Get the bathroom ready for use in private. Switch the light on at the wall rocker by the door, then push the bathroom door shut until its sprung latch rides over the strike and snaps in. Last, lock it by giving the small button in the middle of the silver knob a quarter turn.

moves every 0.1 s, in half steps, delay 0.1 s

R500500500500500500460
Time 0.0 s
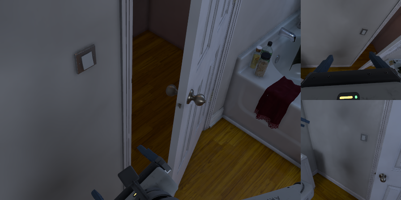C546 R494650344457547577570463561110e606635327

R495504511500502500460
R489510530501506502460
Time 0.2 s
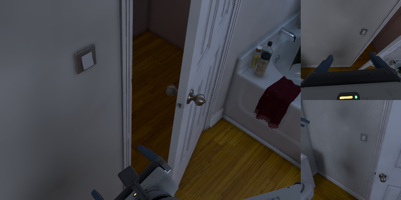C546 R494650344457547577570463561110e606635327

R478520555502510503500
R468528579505512504460
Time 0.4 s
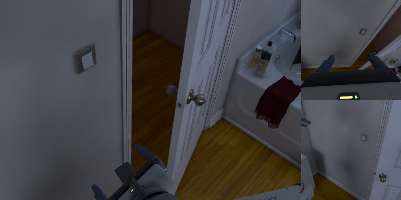C546 R492651348459546579572464559097e606635324

R462534595504514502460
R461538604503512500460
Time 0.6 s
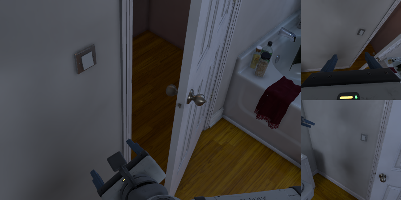C546 R489654357462544581575463555079e604633317

R462542605501510502460
R465542606500508503460
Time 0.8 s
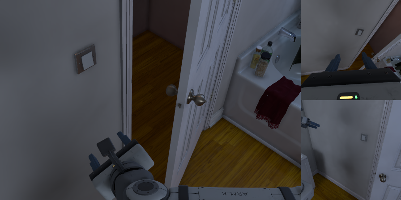C546 R485658367465544583577463552061e599631310

R467542606500506503460
R467544606497504502460
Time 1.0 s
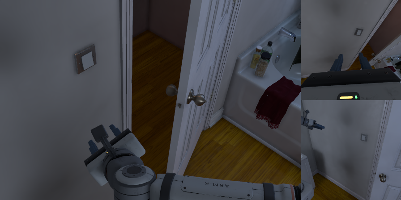C546 R482662377467544584579464550043e592629306

R470546607497502502462
R473544607495500503500
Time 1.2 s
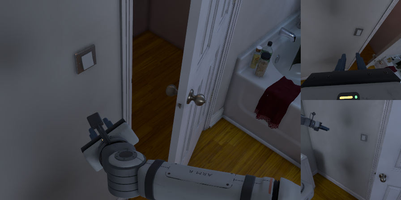C546 R479666388468545584580465549025e584626304

R477546607493498505500
R480546607493498505500
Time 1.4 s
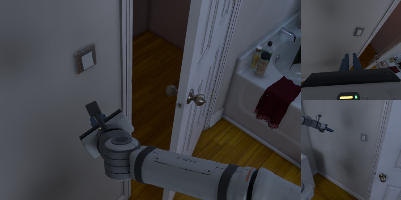C546 R476671399468546583580467550007e576625305

R483548608495498506500
R486550608493498507500
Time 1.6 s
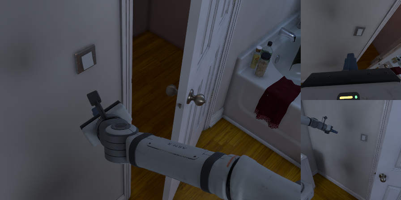C546 R474676409466548581580469551000e568624308

R490550607491496509500
R493550608491496509500
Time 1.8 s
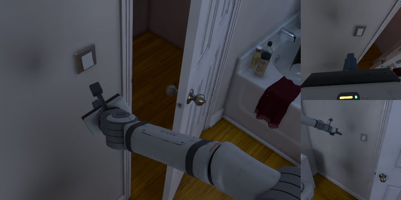C546 R473681420465549580581473552000e561624313

R496550606493494510500
R496550606494494512500
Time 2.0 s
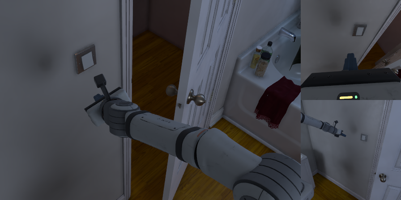C546 R472686431462550578581477555000e555624319

R499550606492492513500
R499550606492492513500
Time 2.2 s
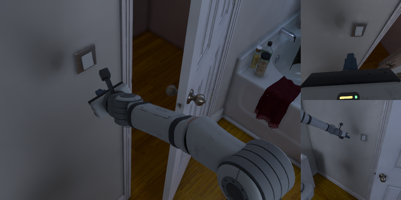C546 R472691441458550576580481557000e550625327

R497548607493490515500
R495546607494488516500
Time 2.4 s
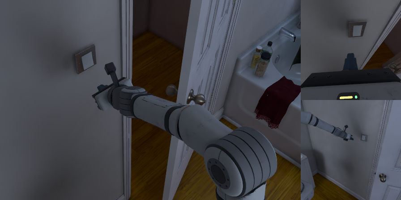C546 R472696452454550573579487560000e546628336

R490542603496486518500
R479536598498484518500
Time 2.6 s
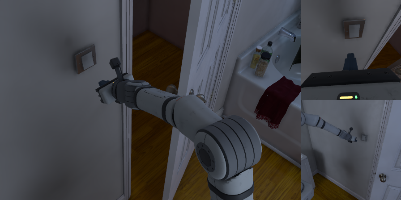C546 R472701463448549570577492563000e543631346

R473524580502484516500
R472512557502486513500
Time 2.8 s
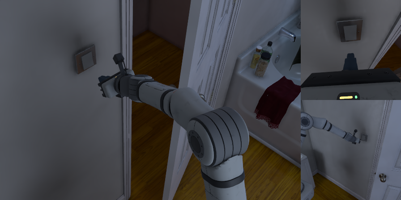C546 R469705472441546566573497568000e540636356

R479500529501490509500
R489498513
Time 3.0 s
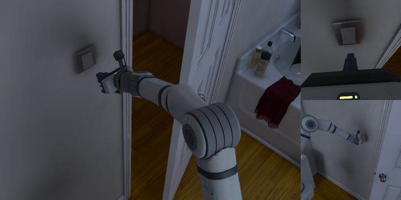C546 R467706477436543563570500571000e539640362

hold
hold
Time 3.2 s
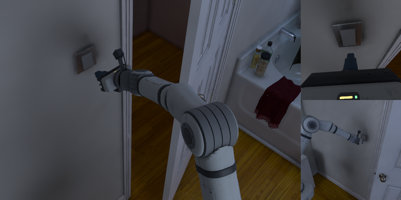C546 R466706478435543563569500572000e538641364

R497498500
R489496508
R478492518
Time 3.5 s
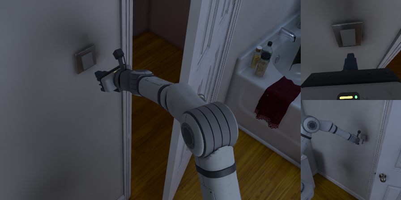C546 R466706478435543563570500572000e538641365

R470492524
R470492524
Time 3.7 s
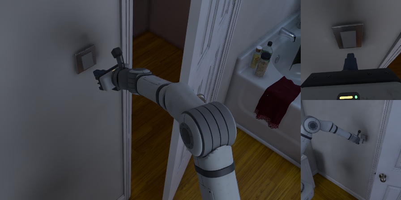C546 R464705480435543563570500572000e537643366

R475494520
R480496517
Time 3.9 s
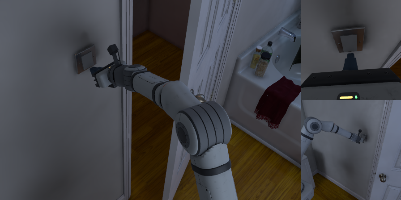C546 R461704482435543563570500572000e535644368

R484498516
R486498512
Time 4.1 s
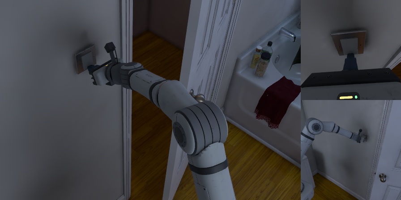C546 R459704484435543563570500572000e534646369

R490500510
hold
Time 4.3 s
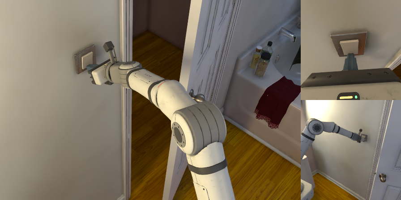C546 R458704484435543563569500572000e534647370

hold
R504500499500502503500
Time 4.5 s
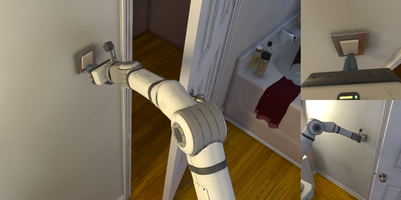C546 R458704484435543563570500572000e534647370

R522502487497506507500
R555506471490512514500
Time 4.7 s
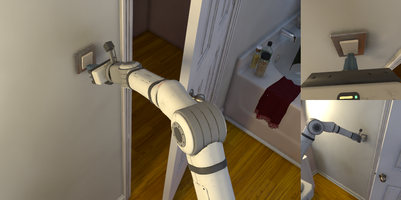C546 R459704484435543563570501571000e534646369

R583506458485516520500
R599512460481520525500
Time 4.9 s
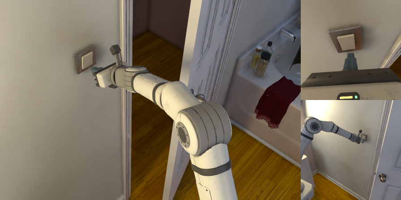C546 R465705481436541564573508568000e536644367

R605520468478522528500
R606524474476522529500
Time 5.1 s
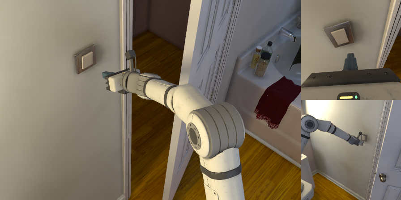C546 R475706477436540566576519562000e541640363

R607524478478522528500
R606528484478522528500
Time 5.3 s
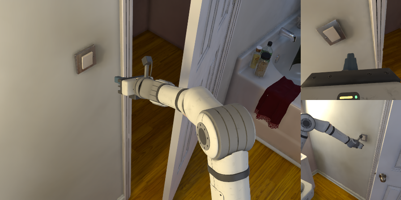C546 R486709474437539568578532554000e545637360

R607530488478522528500
R609530494478522528500
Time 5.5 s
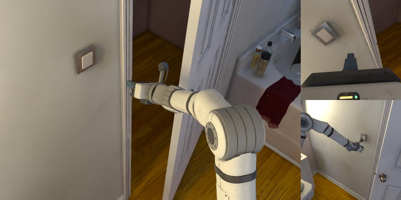C546 R496712473439538570578543545000e549636359

R609530499477522526500
R607532505477522526500
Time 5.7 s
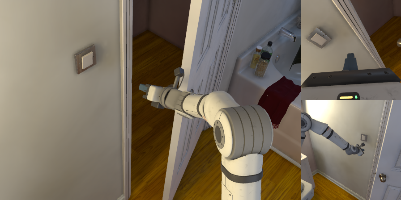C546 R507714472441537571576554536000e553635358

R606534508478522528500
R605536514478522528500
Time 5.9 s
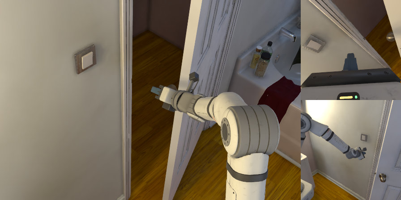C546 R518718473442537573573563525000e556635359

R606538518478522528500
R602538526478522528500
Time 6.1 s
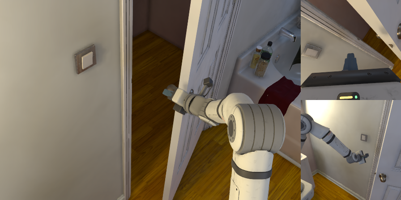C546 R529721474444537574568572515000e560636362

R601540532478522528500
R598540538480522527500
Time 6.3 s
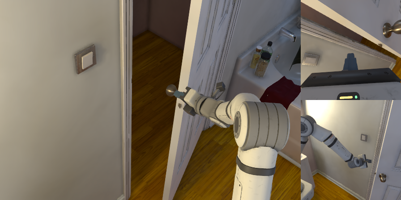C546 R539725477446537575561579504000e564638365

R594540546479522525500
R586542556477522526500
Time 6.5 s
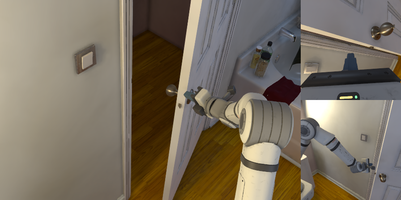C546 R549729480448538577553584494000e569641369

R579542567478522528500
R563542578478522528500
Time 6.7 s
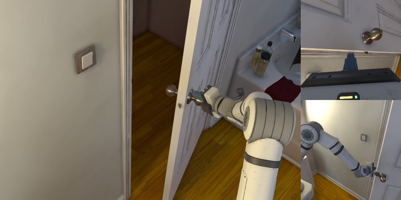C546 R557734486450540577544588484000e573645374

R543538585480522527500
R513530584482520523500
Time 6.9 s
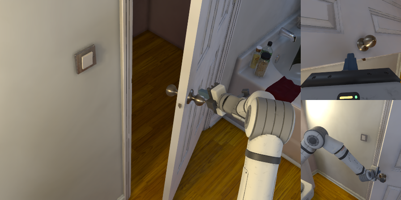C546 R563738494452540578534590474000e576651380

R488520572486516518500
R468510552493510510500
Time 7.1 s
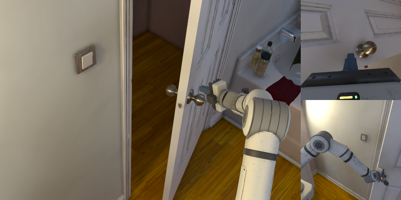C546 R564741503454541578525591467000e577657385

R460502533
R456498521
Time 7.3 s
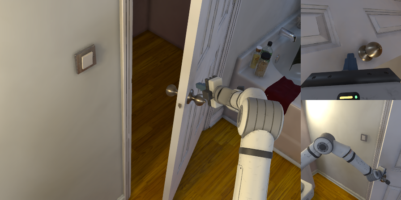C546 R561742507454542579521591464000e575660389

R453498521500500500500
R441500527
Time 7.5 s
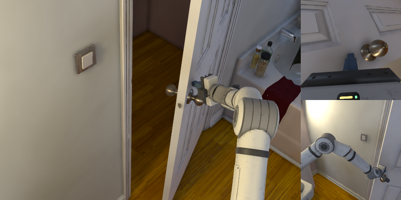C546 R557741509455542579521591464000e573661390

R425500536
R417500542
